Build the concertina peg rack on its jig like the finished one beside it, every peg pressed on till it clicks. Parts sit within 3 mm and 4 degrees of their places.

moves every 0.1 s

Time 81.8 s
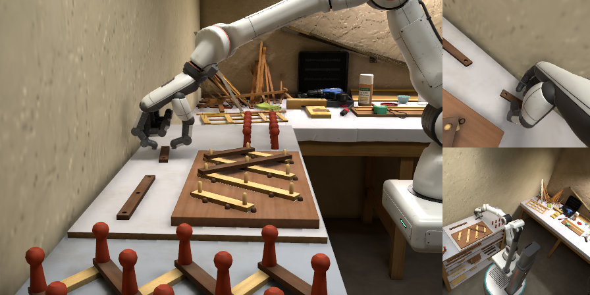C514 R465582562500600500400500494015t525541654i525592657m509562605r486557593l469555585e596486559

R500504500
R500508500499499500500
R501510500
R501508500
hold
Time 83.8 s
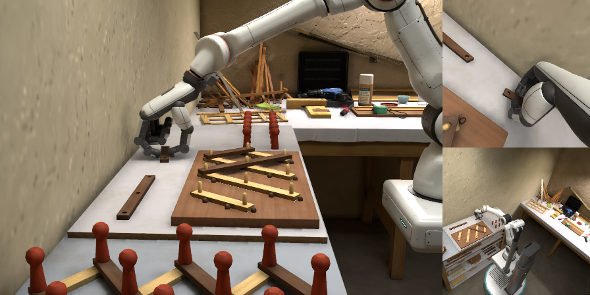C514 R465587562500600500400500493005t525546655i525584657m509562604r486557592l470556583e594487559

R501493500m500500495r500500496l501501496
R502486498500501500500t501512495i502488494m500500495r500500496l501501496
R506481490500503500500m500500495r500501496
R512481479500507500500i502489495m500500496r500501496l500501497
R518483468501510500500m500500496r500501496l500501497
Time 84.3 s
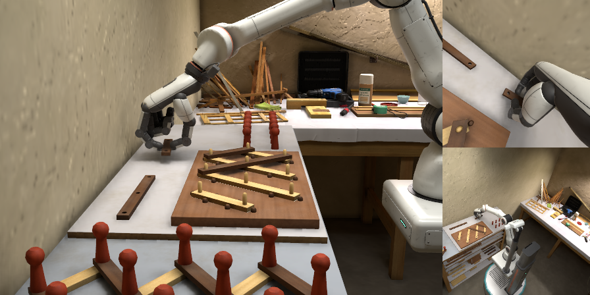C514 R467581558500600499400500499005t525546655i525583657m509561596r486558586l470557577e599485557

R523484460501513500500m500500496r500501496l500501497
R524486457500514500500
R523486457500514500500m500501497r499501497l500501497
R524486456500514499500
R524487457500513499500m500502498r499502498
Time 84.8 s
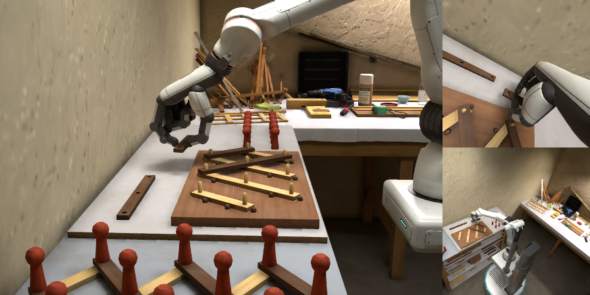C514 R480574535500600499403500525005t524546655i526583657m509562591r486559581l469559573e611480549

R525488456500513499500
R525490456500514499500
R525492456500514499500
R525495455500514499500
R525497455500514499500
